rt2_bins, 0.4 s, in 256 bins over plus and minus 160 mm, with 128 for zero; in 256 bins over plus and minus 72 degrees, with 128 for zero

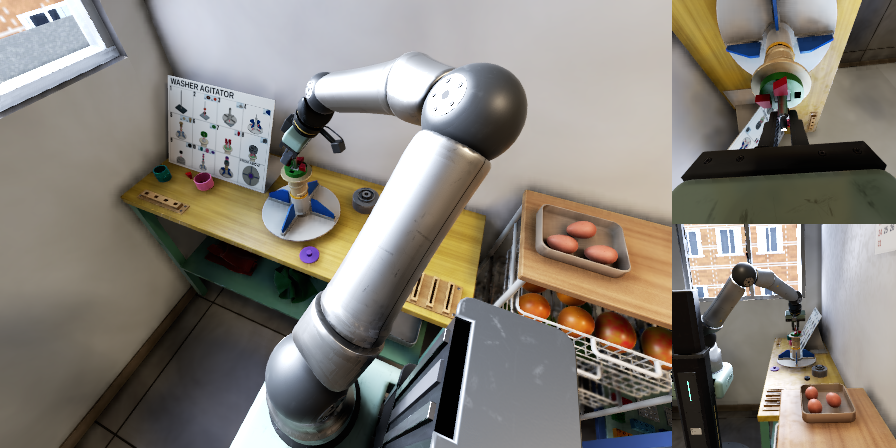R 329 -445 218, 50 1 -86, 0 100 1, 15. Camera -37 80 712, 25 -58 -77, -92 -40 0

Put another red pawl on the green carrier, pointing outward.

0 128 128 125 128 128 128 232
